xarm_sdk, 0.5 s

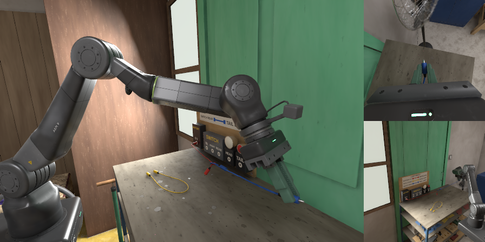R 656 -442 219, 20 -46 -86, -92 -40 0, 13. Base. Camera 354 -707 450, 31 93 -20, 94 -33 -7
arm.set_servo_cartesian([656.2, -442.1, 219.0, -179.9, -30.2, -66.4])
arm.set_gripper_position(98)
base.move(0.0, 0.0, 0.0)

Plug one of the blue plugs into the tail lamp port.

arm.set_servo_cartesian([656.2, -442.4, 219.1, -180.0, -30.2, -66.3])
arm.set_gripper_position(0)
base.move(-0.1, 0.0, 0.0)
